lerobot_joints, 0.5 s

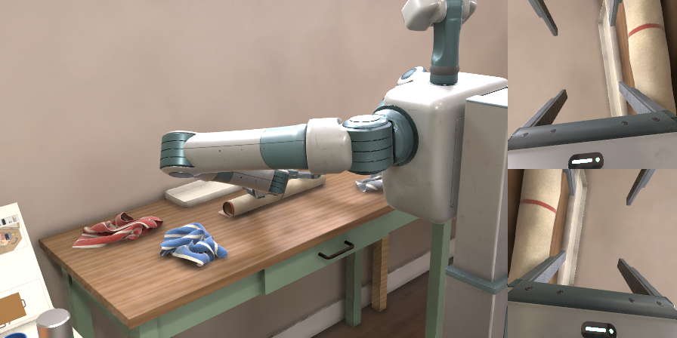R joints 86 33 -122 122 -21 -75 28, 694 -73 981, 94 30 -15, 15 0 99, 127. L joints 85 36 -120 122 -22 -72 26, 695 89 981, 94 -31 -15, -16 0 -99, 127. Torso joints 709. Base. Camera -717 1181 1622, 73 -59 -34, -64 -77 -4
{"right_j1.pos": 86.2, "right_j2.pos": 32.9, "right_j3.pos": -121.8, "right_j4.pos": 121.8, "right_j5.pos": -20.6, "right_j6.pos": -75.0, "right_j7.pos": 27.8, "right_grip.pos": 100, "left_j1.pos": 85.1, "left_j2.pos": 36.2, "left_j3.pos": -120.2, "left_j4.pos": 122.0, "left_j5.pos": -21.8, "left_j6.pos": -71.6, "left_j7.pos": 26.4, "left_grip.pos": 100, "t1.pos": 708.7, "forward.pos": 0.0, "left.pos": 0.0, "turn_left.pos": 0.0}

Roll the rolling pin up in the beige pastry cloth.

{"right_j1.pos": 86.1, "right_j2.pos": 32.5, "right_j3.pos": -120.9, "right_j4.pos": 117.0, "right_j5.pos": -20.2, "right_j6.pos": -70.6, "right_j7.pos": 28.7, "right_grip.pos": 100, "left_j1.pos": 85.0, "left_j2.pos": 35.4, "left_j3.pos": -119.2, "left_j4.pos": 117.2, "left_j5.pos": -21.4, "left_j6.pos": -67.5, "left_j7.pos": 27.3, "left_grip.pos": 100, "t1.pos": 708.4, "forward.pos": 0.0, "left.pos": 0.0, "turn_left.pos": 0.0}
